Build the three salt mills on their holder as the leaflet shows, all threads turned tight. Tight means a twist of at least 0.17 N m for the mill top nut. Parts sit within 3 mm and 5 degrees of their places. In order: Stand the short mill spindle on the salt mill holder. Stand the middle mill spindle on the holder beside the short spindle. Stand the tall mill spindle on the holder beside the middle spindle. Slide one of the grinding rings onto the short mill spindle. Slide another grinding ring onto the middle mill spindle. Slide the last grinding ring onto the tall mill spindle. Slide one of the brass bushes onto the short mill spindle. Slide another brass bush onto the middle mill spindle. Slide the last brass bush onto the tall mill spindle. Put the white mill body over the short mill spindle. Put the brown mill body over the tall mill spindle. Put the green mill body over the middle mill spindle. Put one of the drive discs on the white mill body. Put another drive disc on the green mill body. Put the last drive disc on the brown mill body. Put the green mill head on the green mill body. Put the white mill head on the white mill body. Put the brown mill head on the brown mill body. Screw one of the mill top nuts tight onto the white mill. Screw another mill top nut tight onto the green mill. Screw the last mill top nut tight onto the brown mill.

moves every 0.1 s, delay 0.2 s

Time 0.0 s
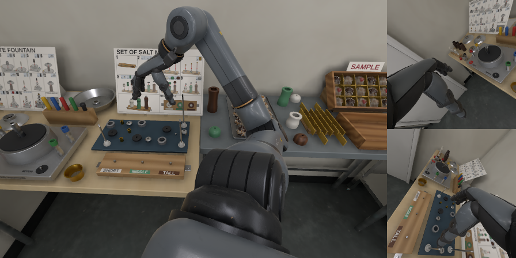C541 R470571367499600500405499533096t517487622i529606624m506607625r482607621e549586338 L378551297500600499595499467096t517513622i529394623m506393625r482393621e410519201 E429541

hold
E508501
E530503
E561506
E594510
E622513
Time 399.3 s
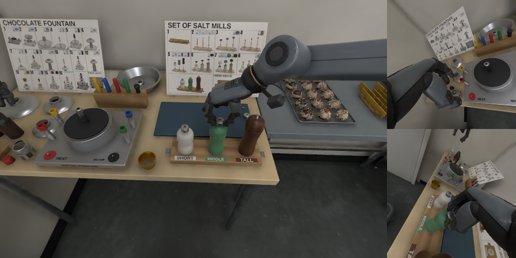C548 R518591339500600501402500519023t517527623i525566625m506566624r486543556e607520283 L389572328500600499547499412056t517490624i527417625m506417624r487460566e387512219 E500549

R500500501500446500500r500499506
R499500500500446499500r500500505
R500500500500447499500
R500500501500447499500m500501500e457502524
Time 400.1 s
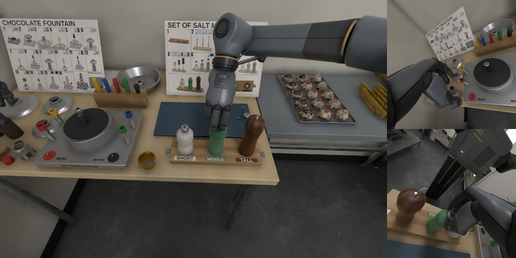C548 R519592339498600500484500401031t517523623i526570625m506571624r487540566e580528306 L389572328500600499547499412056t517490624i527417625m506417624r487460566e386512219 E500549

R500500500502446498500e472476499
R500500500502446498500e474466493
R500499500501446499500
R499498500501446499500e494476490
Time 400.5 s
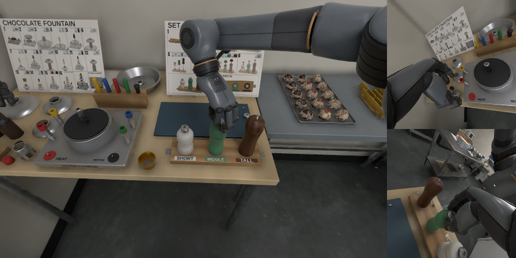C548 R518592339498600500560501420031t517523623i526570625m506571624r487540566e567523308 L389572328500600499547499412056t517490624i527417625m506417624r487460566e386512219 E500549

R500499501501447499500
R500499500501447500500
R500499499501446500500
R500499499501446500500
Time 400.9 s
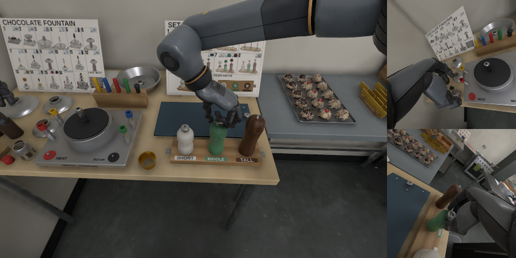C548 R518591340499600500599501488031t517523623i526570625m506571624r487540566e564512304 L390572328500600499547499412056t517490624i527417625m506417624r487460566e387512219 E500549

R499500499500447500500
R499500499500448500500
R500500499501447500500
R501499499501447500500
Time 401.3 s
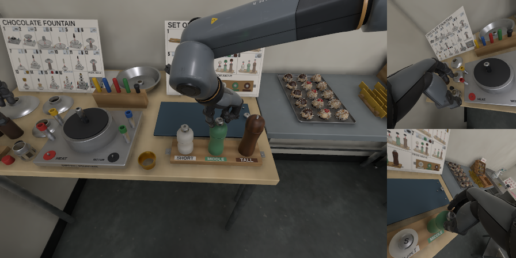C548 R518591340499600500577500564031t517523623i526570625m506571624r487540566e575507298 L390572328500600499547499412056t517490624i527417625m506417624r487460566e387512219 E500549

R501500498500447500500
R501500498500449501500e543513473
R502500499500454501500
R502500500500459501500 L499500500
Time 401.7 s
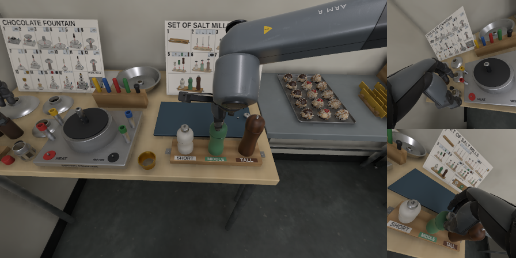C548 R517591339500600500506500600031t517523623i526570625m506571624r487540566e594508288 L389572328500600499547499412056t517490624i527417625m506417624r487460566e386512219 E500549

R501500501500470501500
R501500502500486501500
hold
hold
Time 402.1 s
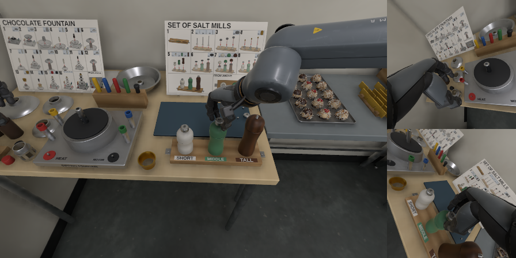C548 R517591338500600501448499586031t517523623i526570625m506571624r487540566e606515280 L389572328500600499547499412056t517490624i527417625m506417624r487460566e386512219 E500549

hold
R500501500t500504500i499494500m500496500
hold
Rt500504500i499494499m500496500 L501500500
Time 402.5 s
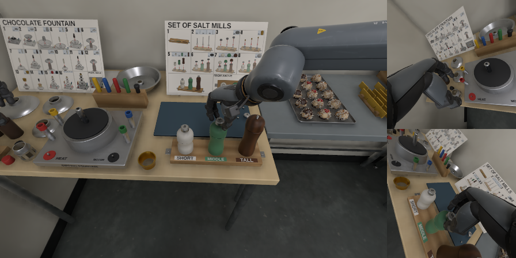C548 R518591339500600501446499584031t517523623i526570625m506571624r487540566e607515280 L389572328500600499547499412056t517490624i527417625m506417624r487460566e387512219 E500549

Rt500503500i500496499m500496500
Rt500498500i500497500m500496500
Rt500498500i500501500m500496500
R500500500500501500500t501508498i500498499m500498499r500500499
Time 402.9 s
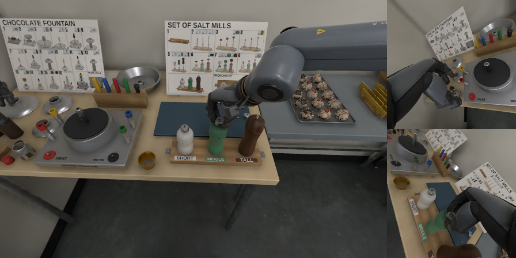C548 R518592339499600501446499584022t517527623i525564624m506566624r487540566e607515280 L389572328500600499547499412056t517490624i527417625m506417624r487460566e386512219 E500549

R500500500500504500500t501514497i500495498m500497498r500500497
R499500500499517500500
R499500500499531500500t501513497i500494499m500495498r500500497
R499499501500541500500t502515496i499492498m500493497r500500497
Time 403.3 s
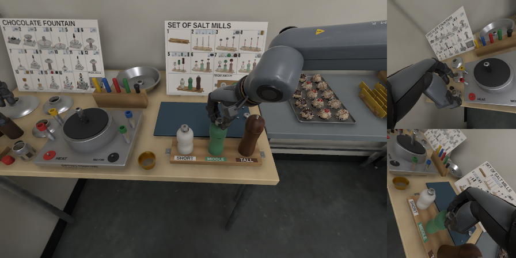C548 R518592339500600501448499586019t517528623i525563624m506564624r487540565e606515280 L389572328500600499547499412056t517490624i527417625m506417624r487460566e386512219 E500549

R498499501500548500500t503517495i499491497m500492497 L499500500
R498500502500553500500t504518494i499490497m500491497r500500497
R499500502500554499500t504521493i499488496m500489496r500500497e451491528
R499499501500554499500t504520494i499489497m500490497
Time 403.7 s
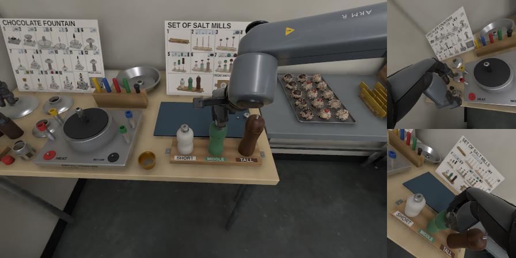C548 R517592339499600500503500600017t515530623i525562624m506563623r487540561e596510287 L389572328500600499547499412056t517490624i527417625m506417624r487460566e386512219 E500549

R499500501500554499500t504519494m500491497r500501498
R500500501499554499500t504518494i499491497r500501498
R500500500499554500500t504516495i499492497m500493497e467511517
R500500500499554500500t503515496r500501499
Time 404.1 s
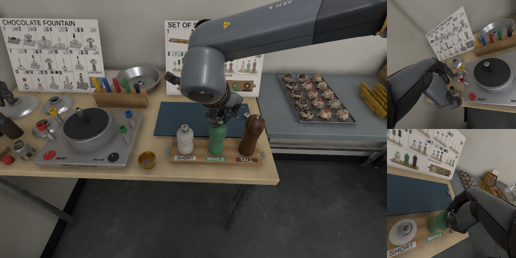C548 R517592340499600501574500567016t516530623i525562624m506563624r487541558e577508298 L389572328500600499547499412056t517490624i527417625m506417624r487460566e387512219 E500549

R501500500499554500500t503514497i499493498m500494498
R501501500499554500500t502513497r500501499
R501501500499554500500
R501501500500554500500t502512497m500495498
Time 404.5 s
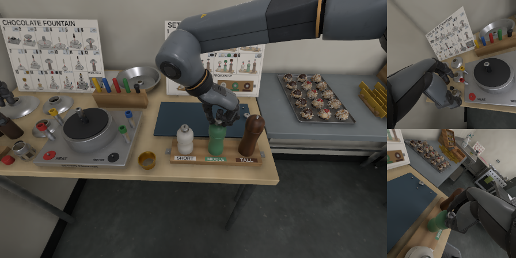C548 R518592340499600501600501492017t516529623i525562624m506563624r487542557e566515305 L389572328500600499547499412056t517490624i527417625m506417624r487460566e387512219 E500549

R502501500500554500500t503511497i499494498
R502501500499554501500
R502501500499554501500t502510497m500496498
R502501500500554501500
